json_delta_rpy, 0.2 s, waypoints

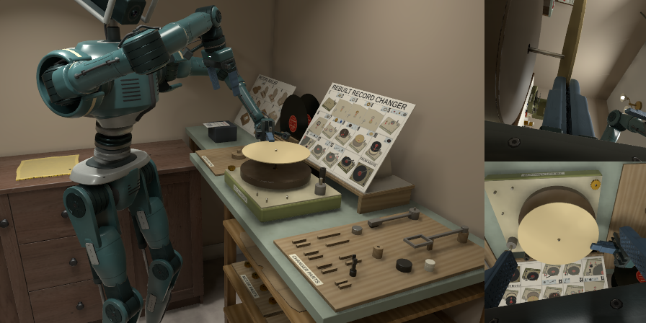R 367 86 367, 15 23 -96, -84 54 -1, 110. L 442 301 148, 49 -87 0, 0 0 100, 2. Base. Camera 918 -1005 583, -39 85 -35, 91 42 1

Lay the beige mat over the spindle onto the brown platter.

{"right": {"position": {"x": -0.3, "y": 0.0, "z": -0.5}}, "left": {"position": {"x": 2.5, "y": -2.5, "z": -38.6}, "rotation": {"roll": 2.8, "pitch": 1.8, "yaw": 0.0}, "grip": 0.00}, "base": {"forward": 0.1, "left": -0.2, "turn_left": 0.0}}
